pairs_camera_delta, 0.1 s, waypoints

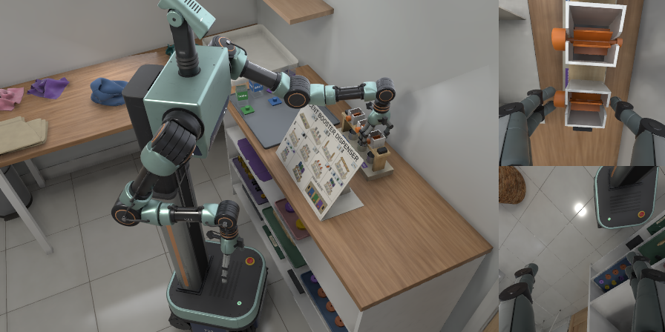R -60 335 1475, 4 78 63, 31 -60 74, 126, tips 0 -75 146, 12 74 147, -12 74 147. L 503 -111 1711, 5 71 71, 94 -27 20, 79, tips 0 50 146, 12 -46 147, -12 -46 147. Base. Camera 1315, -6 -71 -71

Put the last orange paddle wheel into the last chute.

R: position x=+0 y=+0 z=+0 rotation rx=-0.1 ry=+0.0 rz=+0.0 index index_x=+0 index_y=+0 index_z=+0 middle middle_x=+0 middle_y=+0 middle_z=+0 | L: position x=+0 y=+0 z=+0 grip=+8 thumb thumb_x=+0 thumb_y=+3 thumb_z=+0 index index_x=+0 index_y=-5 index_z=+0 middle middle_x=+0 middle_y=-6 middle_z=+0 | base forward=+0 left=+0 turn_left=+0.0
